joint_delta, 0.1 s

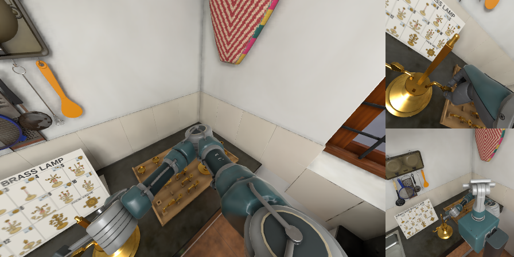R joints 74 26 -95 132 33 -101 104, 408 26 183, 5 1 -100, 100 -4 5, 0, tips 15 36 124, 16 55 126, 7 45 63, -10 42 56, -22 42 51. Torso joints 862. Base. Head -40 38. Camera 120 -58 700, 60 -51 -62, -64 -77 0

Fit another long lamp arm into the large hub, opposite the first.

R499497497495500499498500t502517494i503483493m500500500r500500500l500500500 B500500500
